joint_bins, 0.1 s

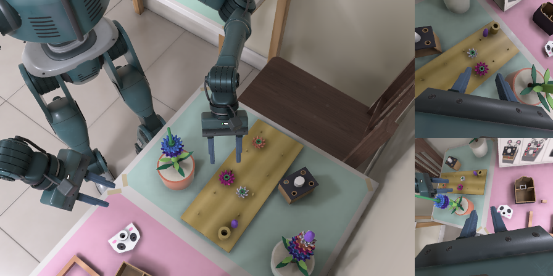R joints 54 28 -24 98 -115 97 5, 549 -142 225, 34 50 -79, 63 -75 -21, 30. L joints 53 40 -54 98 -125 70 16, 572 155 92, 48 -29 -83, -52 -86 0, 55. Torso joints 425. Camera 942 -131 1041, -41 26 -88, 56 83 -2

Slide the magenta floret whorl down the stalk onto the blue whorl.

128 128 128 128 128 128 128 70 128 127 127 126 126 127 129 126 128
